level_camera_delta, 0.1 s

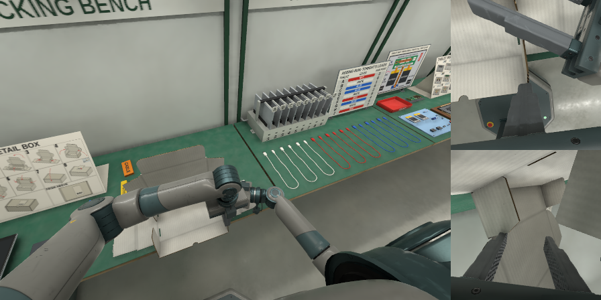R -61 671 420, -98 7 19, -20 -42 -89, 61. L 5 677 286, 0 100 -1, 94 0 34, 0. Base. Camera 772, 0 72 70, 100 0 0

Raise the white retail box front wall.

R499510500497500498502 L486495535501500500500 B500500500
